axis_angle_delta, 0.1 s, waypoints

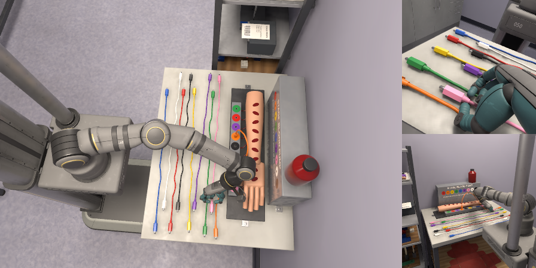R 505 -95 819, 3 -47 -88, -100 0 -4, 5, tips 15 26 90, 15 53 91, 5 36 62. Base. Camera 483 -229 1901, -4 35 -94, 100 8 -1

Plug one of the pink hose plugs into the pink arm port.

position: 0.0 -0.1 -0.3; rotation: 0.16 -0.21 0.96 0.6; gripper: 0.6; thumb: 0.0 -0.1 0.1; index: 0.0 0.1 0.1; middle: 0.0 0.0 -0.1
base: 0.1 0.0 0.0
